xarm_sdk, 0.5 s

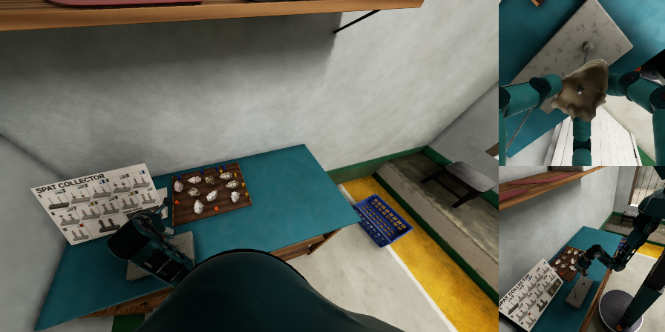R 321 291 216, 6 6 -100, -88 -47 -8, 42, tips 0 -29 152, 25 14 152, -26 15 152. Base. Camera 107 -7 826, 64 -6 -77, -10 -100 0
arm.set_servo_cartesian([320.9, 290.7, 215.7, -175.4, 1.6, -61.9])
arm.set_gripper_position(240)
arm.move_thumb(0.0, -29.4, 152.3)
arm.move_index(24.8, 14.3, 152.0)
arm.move_middle(-25.7, 14.8, 152.0)
base.move(0.0, 0.0, 0.0)

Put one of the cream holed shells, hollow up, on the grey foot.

arm.set_servo_cartesian([320.6, 291.1, 136.7, -175.4, 1.7, -61.9])
arm.set_gripper_position(153)
arm.move_thumb(0.0, -23.3, 150.3)
arm.move_index(21.8, 9.3, 149.9)
arm.move_middle(-21.6, 9.8, 150.0)
base.move(-0.1, 0.0, 0.0)
